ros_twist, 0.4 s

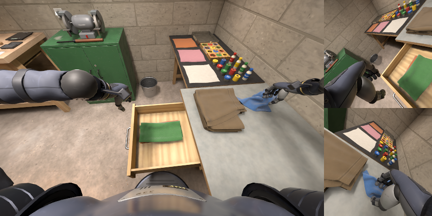R 514 -574 933, 0 0 -100, 100 -2 0, 31, tips 15 24 124, 21 70 125, 4 70 125, -13 71 121, -28 73 109. L 431 162 994, 1 0 -100, -97 24 -1, 38, tips 15 -21 124, 21 -73 125, 4 -73 125, -13 -74 122, -27 -76 109. Base. Head 0 53. Camera 125 0 1367, 61 0 -80, 0 -100 0

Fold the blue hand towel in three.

right_twist: {linear: {x: 0.023, y: -0.165, z: -0.058}, angular: {x: 0.00, y: -0.01, z: -0.10}}
right_gripper: {position: 0.031}
right_thumb: {thumb_x: 0.000, thumb_y: 0.000, thumb_z: 0.000}
right_index: {index_x: 0.000, index_y: 0.000, index_z: 0.000}
right_middle: {middle_x: 0.000, middle_y: 0.000, middle_z: 0.000}
right_ring: {ring_x: 0.000, ring_y: 0.000, ring_z: 0.000}
right_little: {little_x: 0.000, little_y: 0.000, little_z: 0.000}
left_twist: {linear: {x: -0.007, y: 0.055, z: 0.014}, angular: {x: 0.00, y: 0.01, z: -0.03}}
left_gripper: {position: 0.038}
left_thumb: {thumb_x: 0.000, thumb_y: 0.000, thumb_z: 0.000}
left_index: {index_x: 0.000, index_y: 0.000, index_z: 0.000}
left_middle: {middle_x: 0.000, middle_y: 0.000, middle_z: 0.000}
left_ring: {ring_x: 0.000, ring_y: 0.000, ring_z: 0.000}
left_little: {little_x: 0.000, little_y: 0.000, little_z: 0.000}
cmd_vel: {linear: {x: 0.000, y: 0.000}, angular: {z: 0.000}}
head: {pan: 0.00, tilt: 0.00}
